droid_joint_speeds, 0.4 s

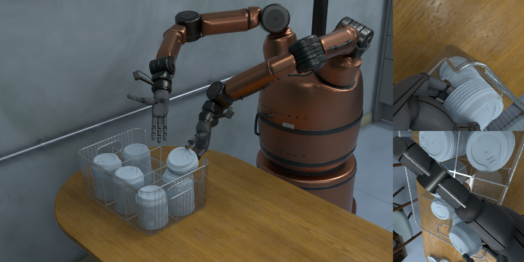R joints 41 78 63 80 111 -22 -28, 683 -72 864, 64 76 8, 9 3 -100, 81, tips 103 1 26, 22 121 81, 4 129 86, -14 121 82. L joints 12 76 37 86 48 -56 104, 664 57 779, 98 14 -12, 12 2 99, 29, tips 13 -18 105, 18 -60 105, 3 -59 105, -10 -56 102. Torso joints 39. Camera 1686 1253 1615, -59 -67 -44, -74 67 -2

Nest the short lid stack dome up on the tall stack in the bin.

[0.00, 0.00, 0.00, 0.00, 0.00, 0.00, 0.00, 0.00, 0.000, 0.000, 0.000, 0.000, 0.000, 0.000, 0.000, 0.000, 0.000, 0.000, 0.000, 0.000, -0.03, -0.05, 0.08, -0.17, 0.52, 0.05, -0.41, 0.07, 0.000, 0.050, 0.000, 0.000, -0.051, 0.000, 0.000, -0.053, 0.000, 0.000, -0.057, 0.000, 0.000]
